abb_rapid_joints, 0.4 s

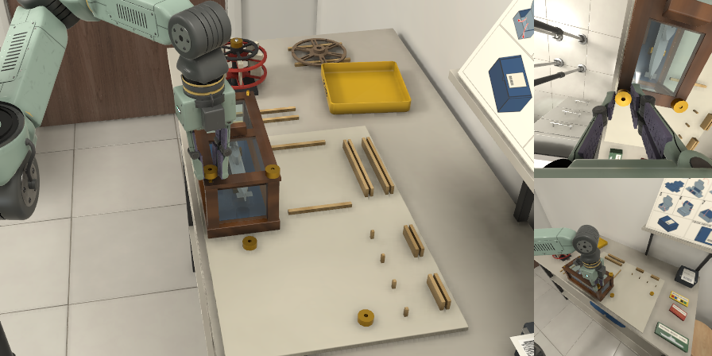R joints -77 113 65 126 57 95 -157, 556 29 163, 1 0 -100, 98 19 0, 24. Torso joints 565. Base. Camera 458 -913 891, 16 76 -62, 98 -20 0
MoveAbsJ [-76.6,112.6,64.5,126.1,57.0,95.1,-157.5], vmax, fine, tool0;
g_MoveTo 23.7;
Set_torso [565.0];
Set_base [0.0,0.0,0.0];

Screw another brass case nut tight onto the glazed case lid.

MoveAbsJ [-76.7,112.0,66.0,127.3,58.2,93.9,-157.8], vmax, fine, tool0;
g_MoveTo 0.0;
